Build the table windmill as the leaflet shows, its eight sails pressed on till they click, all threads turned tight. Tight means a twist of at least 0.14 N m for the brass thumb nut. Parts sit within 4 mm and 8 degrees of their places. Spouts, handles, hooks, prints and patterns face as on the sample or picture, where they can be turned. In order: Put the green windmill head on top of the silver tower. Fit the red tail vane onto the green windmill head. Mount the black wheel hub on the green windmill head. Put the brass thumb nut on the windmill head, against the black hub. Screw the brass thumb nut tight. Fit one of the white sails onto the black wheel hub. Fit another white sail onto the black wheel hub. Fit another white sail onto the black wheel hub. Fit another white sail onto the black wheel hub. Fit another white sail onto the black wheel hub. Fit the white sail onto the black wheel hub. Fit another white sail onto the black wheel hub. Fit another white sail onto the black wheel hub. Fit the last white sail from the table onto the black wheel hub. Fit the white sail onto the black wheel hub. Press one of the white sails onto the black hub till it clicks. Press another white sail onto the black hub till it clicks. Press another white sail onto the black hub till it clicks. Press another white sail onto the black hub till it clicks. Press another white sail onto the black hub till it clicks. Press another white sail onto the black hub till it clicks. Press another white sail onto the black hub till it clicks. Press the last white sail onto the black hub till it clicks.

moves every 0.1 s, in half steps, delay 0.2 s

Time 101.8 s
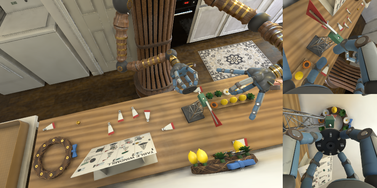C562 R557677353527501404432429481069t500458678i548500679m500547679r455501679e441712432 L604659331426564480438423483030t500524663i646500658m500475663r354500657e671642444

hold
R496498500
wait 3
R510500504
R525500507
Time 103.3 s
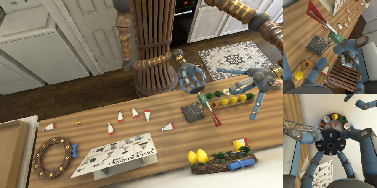C562 R569678352527502404432429479069t500458678i548501679m500547679r455501679e453714435 L604659331426564480438423483030t500524663i646500658m500475663r354500657e671642444

R502498488e500494485
R501500493e500494485
hold
hold
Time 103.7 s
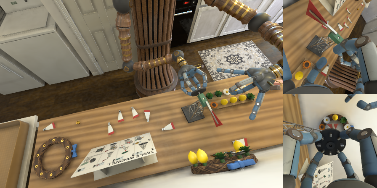C562 R570678349528502404433429479069t500458678i548501679m500547679r455501679e454713433 L604659331426564480438423483030t500524663i646500658m500475663r354500657e671642444

hold
R498498496
R500498489
R501498487
R502498488
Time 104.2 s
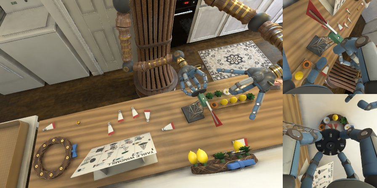C562 R570678348528502404433429479069t500458678i548500679m500547679r455501679e454713432 L604659331426564480438423483030t500524663i646500658m500475663r354500657e671642444

R500498494
hold
hold
hold
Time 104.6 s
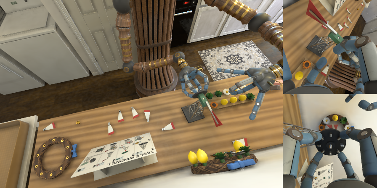C562 R571678345528502404433429479069t500458678i548500679m500547679r455501679e455712430 L604659331426564480438423483030t500524663i646500658m500475663r354500657e671642444

Rt500513495i478500492m500478492r521499491
Rt500504498i488500496m500488496r510499496
Rt500494500i500499499m500500499r498499499
Rt500491501i504500500m500505500r493499500
Rt500491501i505500500m500506500r492500500
Ri506500500
Rt500498500i503500500m500502500r498500500
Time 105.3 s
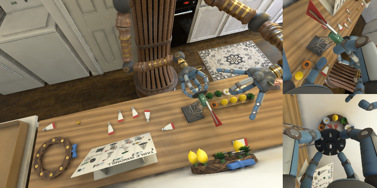C562 R571678345528502404433429479074t500453679i548500678m500547678r454500679e455712430 L604659331426564480438423483030t500524663i646500658m500475663r354500657e671642444

Ri501500500
Ri499500500
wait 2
R494500511t500506500i495500500m500494500r506500500
R489498520t500512500i490500500m500489500r511500500
R476496527t500513500i488500500m500488500r512500500
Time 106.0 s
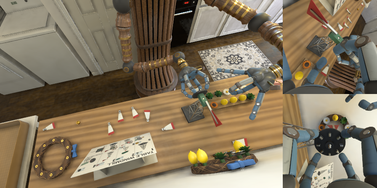C562 R571678345528502404433429479084t500448679i552500679m500552679r448500679e455712430 L604659331426564480438423483030t500524663i646500658m500475663r354500657e671642444

R463496530t500513500i488500500m500488500r512500500e470504516
R447494528t500513500i488500500m500488500r513500500e452498509
R435492520t500506500i488500500m500488500r512500500e437490500
R424492509t500506500i495500500m500494500r506500500e425482490
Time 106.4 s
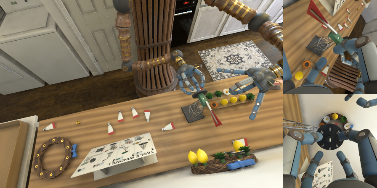C562 R566678351528502404433429479058t500462679i541500679m500540679r460500679e451714434 L604659331426564480438423483030t500524663i646500658m500475663r354500657e671642444

R416494500i495500500m500495500r505500500e415474483
R414494490502502499500t500504498i497500498m500496498r504500498e413470483
R415494483504500498500t500508496i489500495m500489495r512500495
R416494478507500497500t500501500i498500500m500499500r501500500
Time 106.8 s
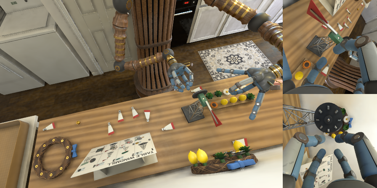C562 R551676353528502404433429479039t500471679i531500679m500530679r470500679e433710433 L604659331426564480438423483030t500524663i646500658m500475663r354500657e671642444

R414498474512502497500t500498502
R416502474516502498500t500496502
R418506473520502496500
R420510472522502495500e436464507
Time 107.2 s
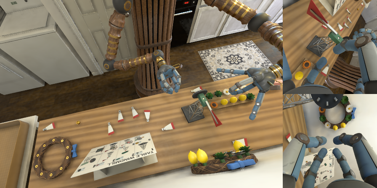C562 R533676348528507404431432475032t500474678i526500678m500526678r475500678e414702432 L604659331426564480438423483030t500524663i646500658m500475663r354500657e671642444

R420512472524504495500r499500500e438460506
R419514470524504495500e441460509
R421516469524504495500e444462510
R423520469526504496500e449462508
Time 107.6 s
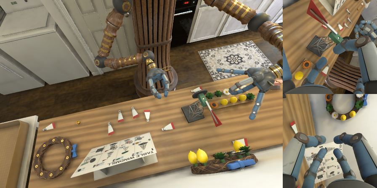C562 R515679342528521406429439466035t500472679i527500679m500528679r473500679e399694434 L604659331426564480438423483030t500524663i646500658m500475663r354500657e671642444

R423522469526504496500e453458506
R424524468524506497500e454456504
R425526470524506497500e458456502
R426528472524506497500e458456504
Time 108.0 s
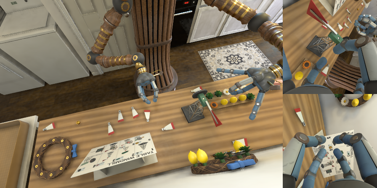C562 R498684335526537411426449457035t500472679i527500679m500528679r472500679e387685437 L604659331426564480438423483030t500524663i646500658m500475663r354500657e671642444

R426528472524506497500e461454501
R424524472524506497500e462452498
R422522473524506497500e464452497
R422522478524508497500e466450496
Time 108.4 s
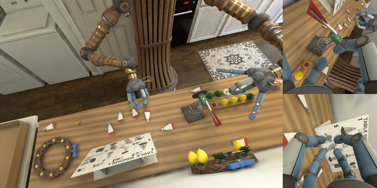C562 R482691328524552418422460452035t500472679i527500679m500528679r472500679e378676439 L604659331426564480438423483030t500524663i646500658m500475663r354500657e671642444

R419520481524508497500e469448498
R418518484525508498500e471452499
R419516485523508499500e474452495
R419514485523510499500e475450493
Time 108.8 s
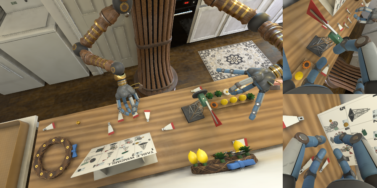C562 R465697323521566428418471450035t500472679i527500679m500528679r472500679e370665440 L604659331426564480438424483030t500524663i646500658m500475663r354500657e671642444

R417514486523510499500e478452494
R418512490523510499500e482456492
R417512493523510499500e485458491
R417510493523510499500e488460487
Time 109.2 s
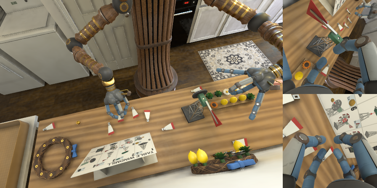C562 R446701320518577439415481451035t500472679i527500679m500528679r472500679e364655440 L604659331426564480438424483030t500524663i646500658m500475663r354500657e671642444

R415508493524510501500e491462484
R416508495524510501500e493464483
R417506497522512502500e494462481
R418506499523512504500
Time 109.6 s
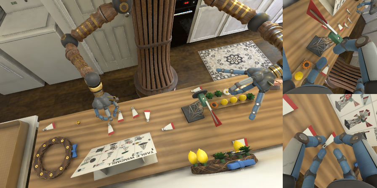C562 R428704318514587453411490455035t500472679i528500679m500528679r472500679e361646439 L604659331426564480438424483030t500524663i646500658m500475663r354500657e671642444

R418504499523512504500
R416504500523512504500
R416506500521512504500e502468473
R416506501521512504500
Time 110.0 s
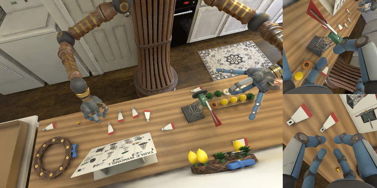C562 R409706318510594468408497462035t500472679i528500679m500528679r472500679e360639436 L604659331426564480438424482030t500524663i646500658m500475663r354500657e671642444

R416506501521512504500
R418508501521512504500
R418510501520512507500e514480460
R418512501517510506500e514480464
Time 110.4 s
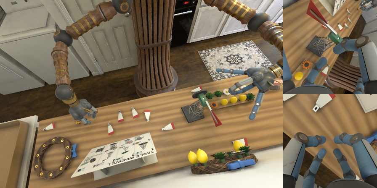C562 R390708318506598483405500470035t500472679i528500679m500528679r472500679e360634432 L604659331426565480438424483030t500524663i646500658m500475663r354500657e671642444

R418514501513508506500e513488469
R425518502510506504500e514496471
R434520503508504503500e514504477
R445520503503502503500e511506480
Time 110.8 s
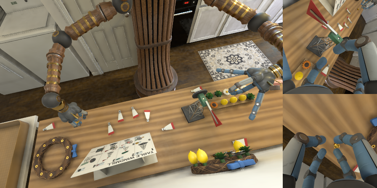C562 R371711318502600496403501477035t500472679i528500679m500528679r472500679e363630425 L604659331426565480438424482030t500524663i646500658m500475663r354500657e671642444

R458522502502502504500
R474520504
R488516503
R496508502
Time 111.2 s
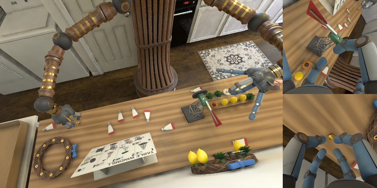C562 R359717318501600501402501480035t500472679i528500679m500528679r472500679e365631422 L603659331426565480438424482030t500524663i646500658m500475663r354500657e672642444

R501500502
hold
hold
hold
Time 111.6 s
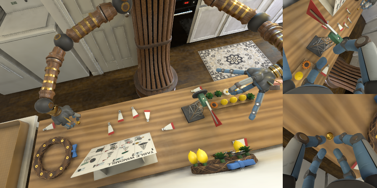C562 R357719318500600501402500480035t500472679i528500679m500528679r472500679e365633422 L604659331426565480438424482030t500524663i646500658m500475663r354500657e672642444

hold
R503496503
R506494504
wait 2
R501498502
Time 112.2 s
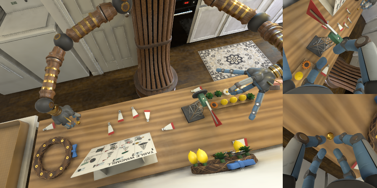C562 R357719319500600500402500480035t500472679i528500679m500528679r472500679e365633422 L603659331426565480438424482030t500524663i646500658m500475663r354500657e671642444

R501500502
R501506502
R501516502
R503532501
R502546499500498500500
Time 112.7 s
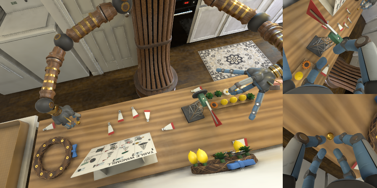C562 R357720318500600500402500480035t500472679i528500679m500528679r472500679e365633422 L604659331426565480438424482030t500524663i646500658m500475663r354500657e671642444

R503548501e516522485
R503538501e513514488
R502524504
R502516504
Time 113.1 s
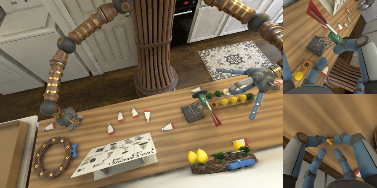C562 R357729318500600501402500479035t500472679i528500679m500528679r472500679e367638420 L603659331426565480438424482030t500524663i646500658m500475663r354500657e671642444

hold
hold
hold
Rt500502500i499500500m500498500r502500500
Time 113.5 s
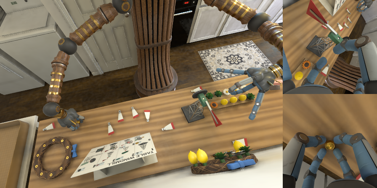C562 R357733318500600500402500479035t500472679i527500678m500528679r472500679e368639420 L604659331426564480438424483030t500524663i646500658m500475663r354500657e671642444

Rt500504500i496500500m500495500r505500500
hold
Rt500504500i496500500m500495500r505500500
Rt500504500i496500500m500495500r505500500
Rt500504500i496500500m500495500r505500500
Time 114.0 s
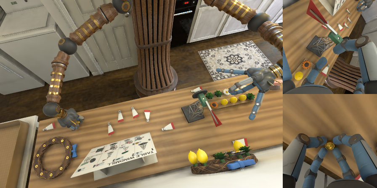C562 R357733318500600500402500479028t500476679i524500679m500524679r476500679e368639420 L604659331426564480438424483030t500524663i646500658m500475663r354500657e671642444

Rt500504500i496500500m500495500r505500500
R501504502t500501499i499500499m500499499r501500499
Rt500506497i492500496m500491495r509500495
Rt500511493i484500490m500484490r517501490
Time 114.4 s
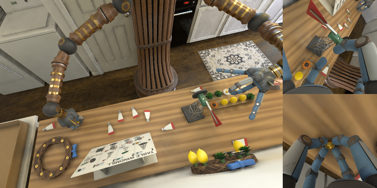C562 R357733318500600500402500479022t500479679i522500679m500520680r480500680e368639420 L604659331426564480438424483030t500524663i646500658m500475663r354500657e671642444

Rt500515492i479500488m500478487r522500487
hold
hold
R502490504
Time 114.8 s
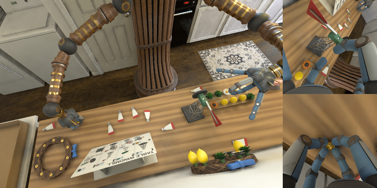C562 R357733318500600501402500479019t500480678i520500678m501519678r481500678e368640420 L604659331426564480438424482030t500524663i646500658m500475663r354500657e671642444

R506476504
R522452506498500501500
R544438508497496499500
R570436513495490498500e482476520
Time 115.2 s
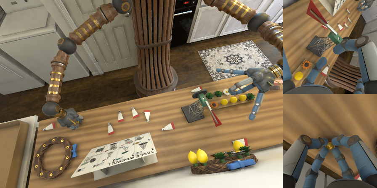C562 R358730318500600500402500479019t500480678i520500678m501519678r481500678e367639420 L603659331426565481438424482030t500524663i646500658m500475663r354500657e671642444

R588444516490484497500e481480527
R596458519486476497500e482494531
R594468518483470496500e486506534
R587478519483468496500i480501489m498480489e489514532
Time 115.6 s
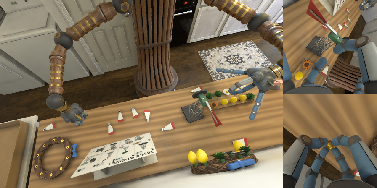C562 R374718321501600494405499470019t500480678i520500678m501519678r481500678e362634427 L604659331426564480438424483030t500524663i646500658m500475663r354500657e671642445

R584482516481468497500e490510530
R582486516480468499500
R580488517480468499500
R580490517481468501500
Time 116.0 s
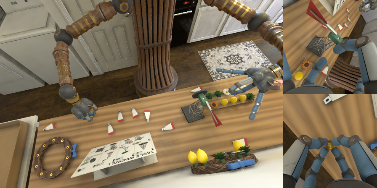C562 R393713324505598481414494449019t500480678i520500678m500519678r481500678e359635436 L603659331426564481438424482030t500524663i646500658m500475663r354500657e671642444

R580490515479468502500e499516518
R580490515480468504500e499512513
R578492518480468504500e501516513
R580492517478470505500e502516510
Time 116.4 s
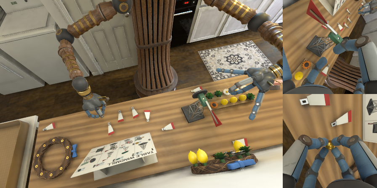C562 R411711326509594468430483431019t500480678i520500678m500519678r481500678e358639442 L604659331426564481438424482030t500524663i646500658m500475663r354500657e671642444

R580490515477470507500
R580488515478470509500
R578490516478470509500
R580490515478472509500e507518495
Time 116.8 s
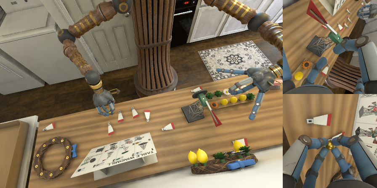C562 R428709329512589456448468421019t500480678i520500678m500519678r481500678e358642445 L604659331426564481438424482030t500524663i646500658m500475663r354500657e671642444

R578490518477474512500e508514488
R578488516477472512500
R580486515477472512500
R580484515476474514500
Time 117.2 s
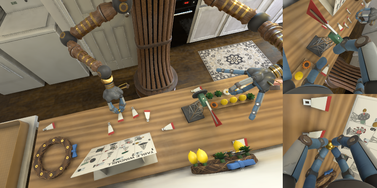C562 R446707332516581444469450419019t500480678i520500678m500519678r481500678e359645444 L604659331426564481438424482030t500524663i646500658m500475663r354500657e671642444

R578484516476476514500m499479488r520499488e519522473
R578482516476476516500e519516466
R578480516474476517500e521520466
R575478515474478517500e525520460
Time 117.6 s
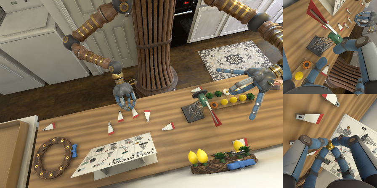C562 R463704334519572434491434426019t500480678i520500678m500519678r481500678e362650441 L604659331426564480438424483030t500524663i646500658m500475663r354500657e671642444

R573474516475480519500e527518455
R576472517475480519500e531516449
R574472518475480519500
R575474519473482519500
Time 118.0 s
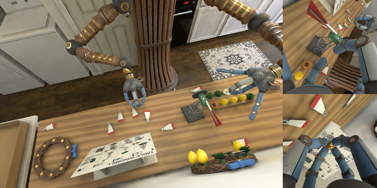C562 R479698337522562424513421440019t500480678i520500678m500519678r481500678e367654432 L604659331426564480438424482030t500524663i646500658m500475663r354500657e671642444

R575476519474482521500
R574480522474484521500e548514437
R574480522472484522500e554512435
R574480524472486522500e561514432
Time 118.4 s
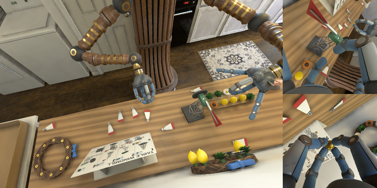C562 R496693340525550417533415459019t500480678i520500678m500519678r481500678e375658421 L604659331426564480438424482030t500524663i646500658m500475663r354500657e671642444

R574482524473486524500
R574482524473488524500
R575482526473490524500e581514433
R575484526473490524500e586510435
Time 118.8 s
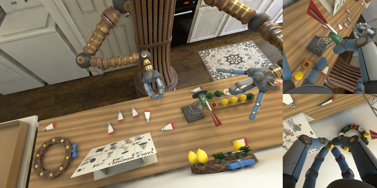C562 R513688345526537411552417481019t500480678i520500678m500519678r481500678e388661407 L604659331426564481438424482030t500524663i646500658m500475663r354500657e671642444

R575484526473490524500e590508440
R573484526473492524500e594508445
R574484524473494524500e599504447
R579484524474494526500e608504452
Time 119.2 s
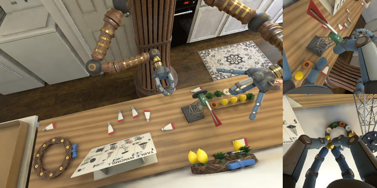C562 R529684350528523407567426502019t500480678i520500678m500519678r481500678e406663393 L604659331426564481438424482030t500524663i646500658m500475663r354500657e671642444

R586482526474496526500e607526472
R595480522476498521500e605550494
R598480519479498517500e598564514
R592482508486498512500e587546512
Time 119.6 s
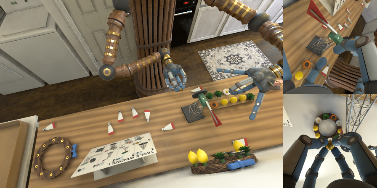C562 R548681355528510404580442518019t500480678i520500678m500519678r481500678e429666383 L604659331426564481438424482030t500524663i646500658m500475663r354500657e671642444

R576484497493498505500e573516499
R549488487496498502500
R523494482
R506496487
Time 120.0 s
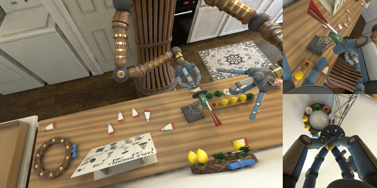C562 R567677355528503404584451523019t500480678i520500678m500519678r481500678e450675385 L604659331426564480438423483030t500524663i646500658m500475663r354500657e672642444

hold
hold
hold
hold
